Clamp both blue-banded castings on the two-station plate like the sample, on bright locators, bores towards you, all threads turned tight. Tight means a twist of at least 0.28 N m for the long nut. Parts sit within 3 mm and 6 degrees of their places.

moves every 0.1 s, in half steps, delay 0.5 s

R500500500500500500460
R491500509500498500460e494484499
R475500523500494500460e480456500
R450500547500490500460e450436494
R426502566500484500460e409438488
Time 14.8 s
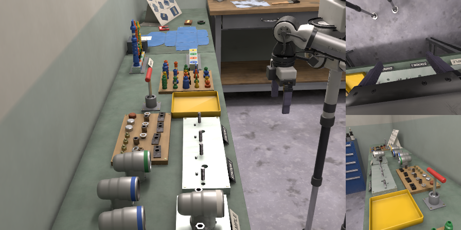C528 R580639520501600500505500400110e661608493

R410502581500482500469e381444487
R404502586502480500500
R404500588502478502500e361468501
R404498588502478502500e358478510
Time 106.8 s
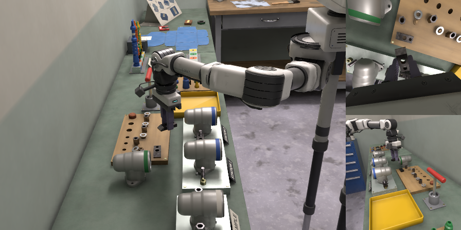C528 R494659525500600500467500594025e557597460

R545472424498604500500
R544486426498604500500e575508478
R545512424498604500500e579514481
R544540428498602500500e577538480
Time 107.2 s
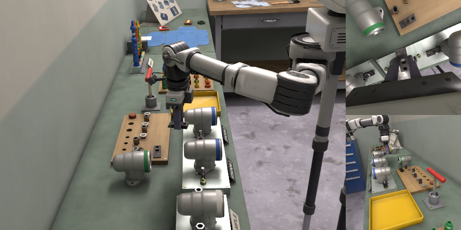C528 R503650510499600500540500592025e572599451

R534578443500580500500
R520602462500554500500
R510594481498528500500
R505568494498512500500
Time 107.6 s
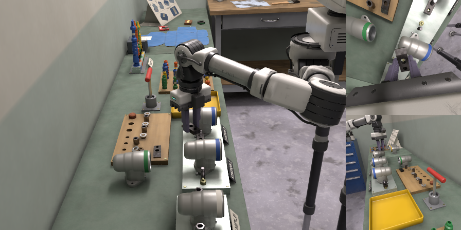C528 R513647494499600500591501541025e588602446

R502534500
hold
hold
hold
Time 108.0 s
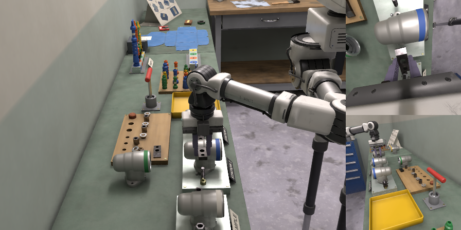C528 R518665486500600500600500499025e598615443

R498506500
R498512500
R498514500
R498514500
R500520498
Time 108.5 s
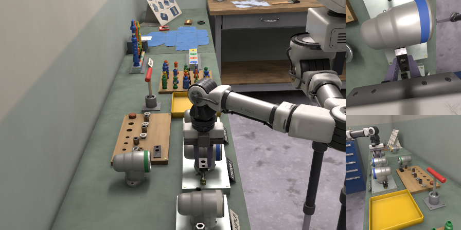C528 R518669486500600500600500498025e598617443

R500526498
R500530500
R500528500
R500522500
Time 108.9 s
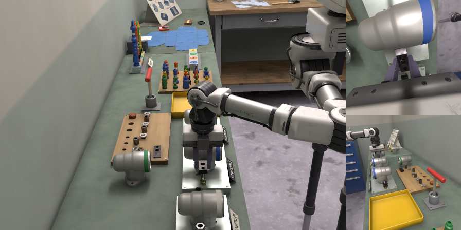C528 R518673486500600500600500498025e598618443

R500512500
hold
hold
R500500500
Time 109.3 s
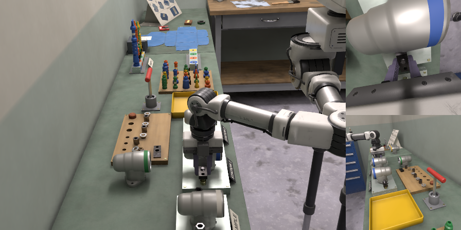C528 R518678486500600500600500498025e598621443

hold
R500502500500500500513
hold
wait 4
R500496500
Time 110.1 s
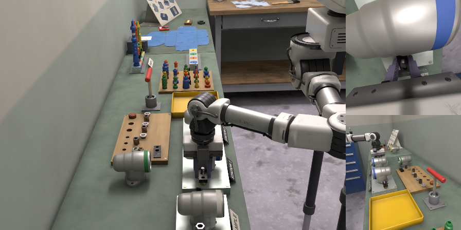C528 R518680486500600500600500498025e598621443

R500478500
R500456500
R495424506
R488402517
R470400537500498500500
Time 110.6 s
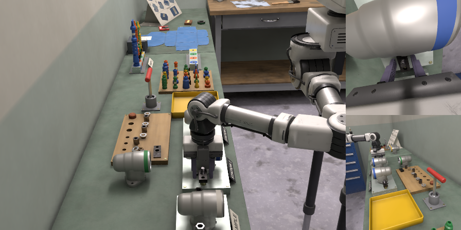C528 R518680486500600500600500498038e598622443

R451414559
R433444579500498498500e393468524
R424472590502498498500
R419500596502496500500
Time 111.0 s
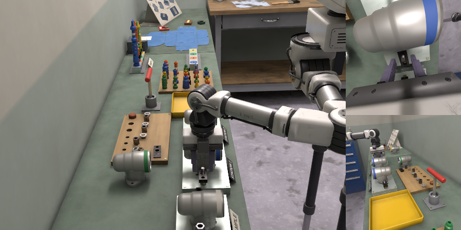C528 R517666487500600500600500498038e596614443

R419516594
R421532592500496502500
R426548586
R438570570500498500500
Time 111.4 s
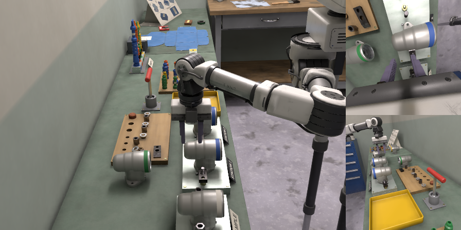C528 R506653499500600500600500500038e576606448

R454584551
R473580527
R489560511
R498532502502498502500
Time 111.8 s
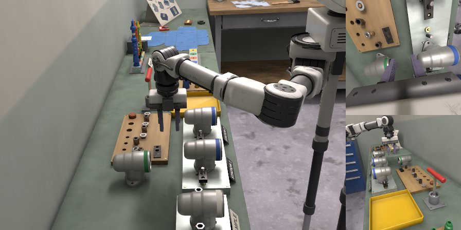C528 R490657518500600500600500502038e554607459

R500512500
hold
hold
R500510498
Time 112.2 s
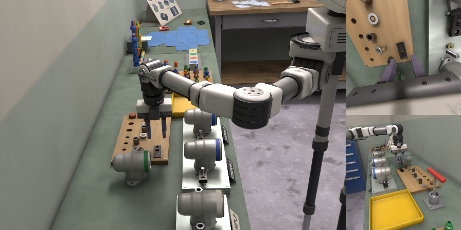C528 R482673528501600500600499503038e546614465

R500520500
R500534500
R500540500
R500536500
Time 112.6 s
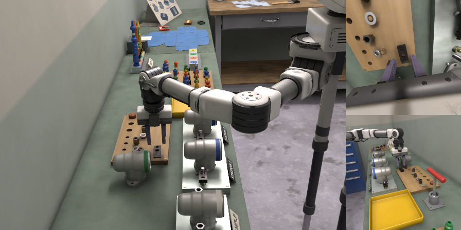C528 R482675528500600500600500503038e546615464

R500526500
hold
R500504500
hold
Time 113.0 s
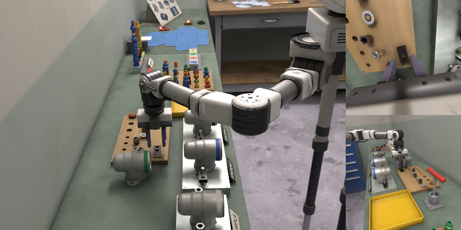C528 R482680528500600500600500503038e546618464

R500500500500500500462
hold
hold
hold
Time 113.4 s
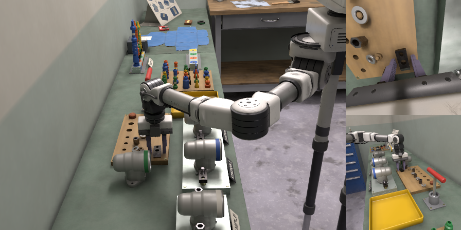C528 R482685528500600500600500503038e546619464

hold
hold
hold
hold
R500476500
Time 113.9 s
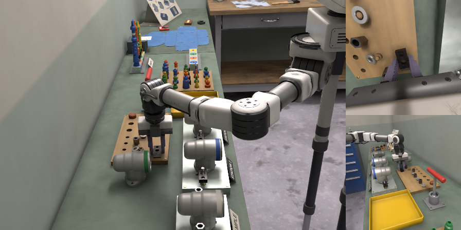C528 R482685528500600500600500503025e546619464

R504450498
R523418494500502500500e518466486
R549402491
R578404485498504500500
R601418481
R615434479500504498500
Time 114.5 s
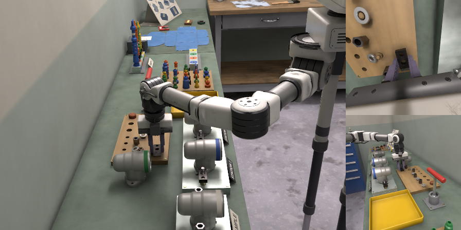C528 R482678528500600500600500503025e547617464

R619452477500506498500
R603506479
R576558484500504498500
R541576493
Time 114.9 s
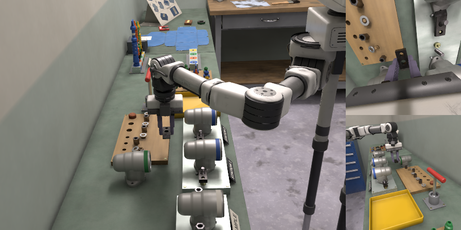C528 R496661525499600500600501502025e556608457

R516564498
R504536500
hold
hold
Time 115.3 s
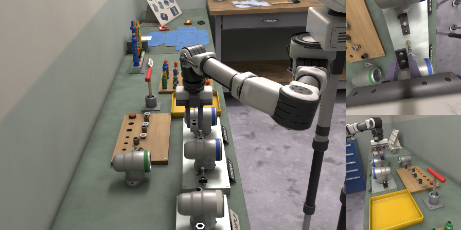C528 R517661521499600500600501498025e572608449

hold
R500502500500498500500
R498506500
R498512502
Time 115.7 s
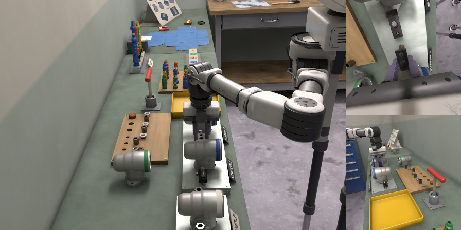C528 R519670521500600500600500498025e574612448

R500514500
R500520500
R500526500
R500530500e500524498
R500530500
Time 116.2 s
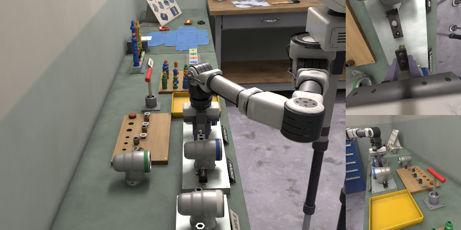C528 R519671521500600500600500499025e573613449

R500520500
R500512500
hold
hold
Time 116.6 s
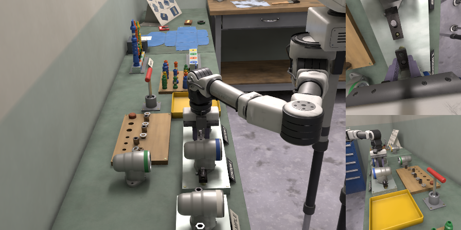C528 R519676521500600500600500499025e573616448

hold
R500500500500500500514
hold
hold
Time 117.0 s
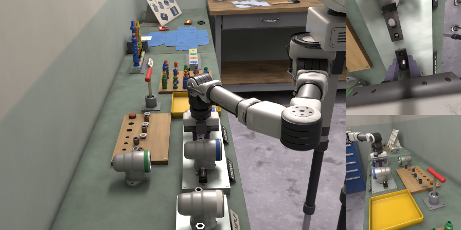C528 R519679521500600500600500499025e573618448

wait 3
R500488500
R500470500
R495444509
R485420525
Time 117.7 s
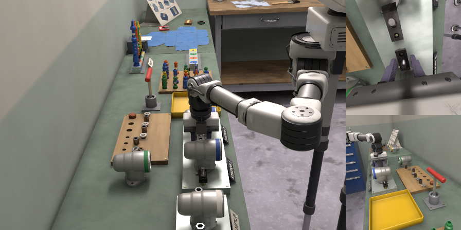C528 R519679521500600500600500499039e573618448

R471414547
R454428573
R439450592
R432468603
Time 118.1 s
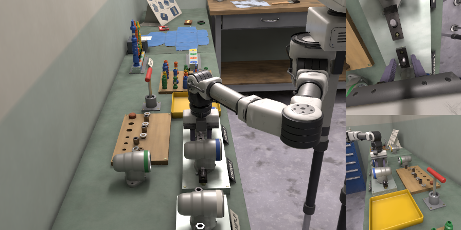C528 R518673521500600500600500499039e573615449

R430482605
R430490605
R430496605502502500500
R430500605
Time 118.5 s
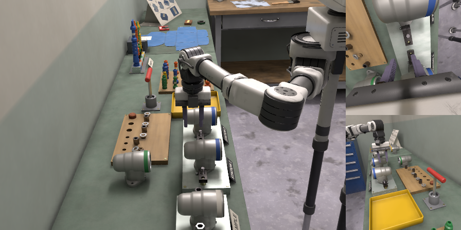C528 R509658535500600500600500499039e556606458

R430506605e428508601
R428512605e436514604
R428522603
R430530601500502502500
